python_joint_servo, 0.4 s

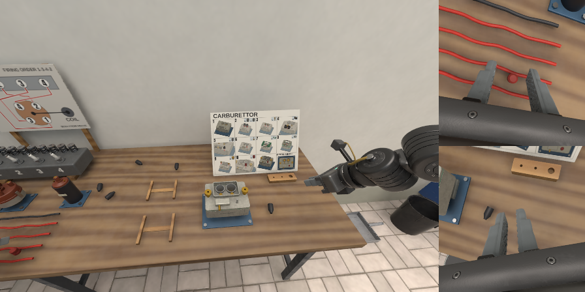R joints 111 55 -116 128 -47 -15 -59, 519 -249 1036, 46 34 -82, 59 -81 0, 14. L joints 109 126 -110 108 -55 -10 -97, 254 710 932, 53 16 -83, 29 -96 0, 42. Torso joints 768. Base. Camera 135 11 1475, 77 9 -63, 12 -99 0
right.servo_j([1.935, 0.966, -2.017, 2.233, -0.819, -0.265, -1.025])
right.gripper.move(0.014)
left.servo_j([1.903, 2.207, -1.922, 1.884, -0.954, -0.176, -1.692])
left.gripper.move(0.042)
torso.move(0.768)
base.move(0.000, 0.000, 0.000)

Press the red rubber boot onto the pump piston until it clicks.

right.servo_j([1.936, 0.965, -2.017, 2.234, -0.820, -0.265, -1.024])
left.servo_j([1.947, 2.213, -2.065, 1.866, -0.850, -0.214, -1.738])
